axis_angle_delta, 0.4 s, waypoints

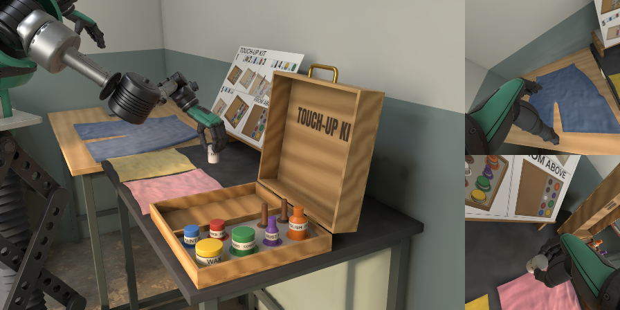R 494 -319 99, 2 0 -100, 39 -92 0, 27, tips 15 27 124, 21 70 125, 4 68 125, -12 65 122, -28 67 110. L 479 287 383, 0 0 -100, -100 1 0, 96, tips 15 12 123, 21 -106 124, 4 -106 125, -13 -107 122, -28 -104 102. Base. Camera -451 -1261 509, 70 64 -31, 66 -75 -3

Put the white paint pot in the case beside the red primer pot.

right position: -12.5 -10.7 1.2; rotation: -0.03 0.00 -1.00 9.5; gripper: 1.3; thumb: 0.1 1.3 -0.4; index: -0.1 -1.0 -0.2; middle: 0.0 -0.3 -0.1; ring: 0.0 0.0 0.0; little: 0.0 0.0 0.0
left position: 0.0 0.0 0.0
base: 0.0 0.0 0.0
